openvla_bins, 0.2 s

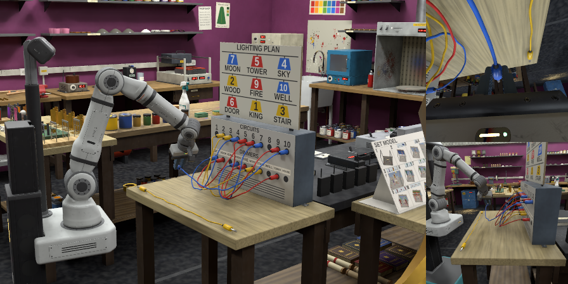R -146 102 2313, -26 68 68, -90 9 -43, 16. Base. Camera 1587, 0 -98 -22

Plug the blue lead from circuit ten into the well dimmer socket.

153 108 115 127 156 134 1 128 128 128
